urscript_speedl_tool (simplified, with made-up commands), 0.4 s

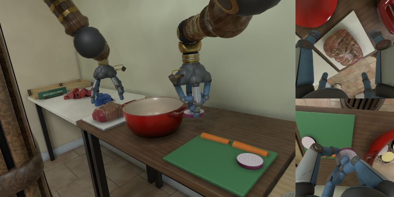R 143 263 724, 0 100 0, 0 0 100, 69, tips 0 -36 176, -25 0 114, -1 52 179, 6 0 165. L -260 272 1161, 0 100 0, 77 0 -64, 195, tips 0 110 179, 110 0 179, 0 -110 179, -110 0 179. Base. Camera 416, -3 26 96, 99 11 0

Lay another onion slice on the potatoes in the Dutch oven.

right: speedl(in_tool([0.163, 0.161, -0.038, 0.00, 0.00, 0.08]), a=5)
right: rq_move(184)
right: set_thumb([0.000, 0.000, 0.000])
right: set_index([0.000, 0.000, 0.000])
right: set_middle([0.000, 0.000, 0.000])
right: set_ring([0.000, 0.000, 0.000])
left: speedl(in_tool([0.000, -0.001, 0.000, 0.00, 0.00, 0.00]), a=5)
left: rq_move(0)
left: set_thumb([0.000, 0.000, 0.000])
left: set_index([0.000, 0.000, 0.000])
left: set_middle([0.000, 0.000, 0.000])
left: set_ring([0.000, 0.000, 0.000])
set_base([0.000, 0.000, 0.000])
